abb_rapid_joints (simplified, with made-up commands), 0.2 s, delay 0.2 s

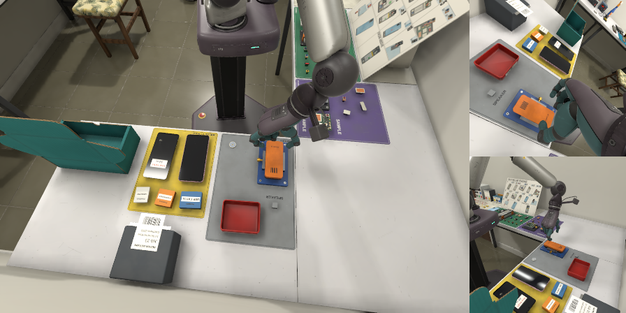R joints -25 38 -8 88 -21 66 132, 544 98 96, 10 18 -98, -19 -96 -19, 35, tips 15 12 112, 15 82 112, 6 43 74, -10 40 66, -22 39 60. Torso joints 638. Base. Camera 827 -23 609, -46 2 -89, 7 100 -1
MoveAbsJ [-25.5,38.2,-7.5,88.1,-21.1,66.0,132.5], v10, fine, tool0;
g_MoveTo 35.5;
Set_thumb [14.7,12.0,112.1];
Set_index [14.8,81.6,112.4];
Set_middle [6.3,43.3,74.1];
Set_ring [-10.0,40.3,65.9];
Set_little [-21.7,39.1,59.6];
Set_torso [637.5];
Set_base [0.0,0.0,0.0];

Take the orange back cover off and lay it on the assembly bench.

MoveAbsJ [-33.2,43.9,-10.0,84.5,-29.4,70.8,143.4], v200, fine, tool0;
g_MoveTo 35.7;
Set_thumb [14.6,11.5,112.4];
Set_index [14.8,81.8,112.4];
Set_middle [6.3,43.3,74.4];
Set_ring [-10.0,40.5,65.4];
Set_little [-20.8,39.0,58.9];
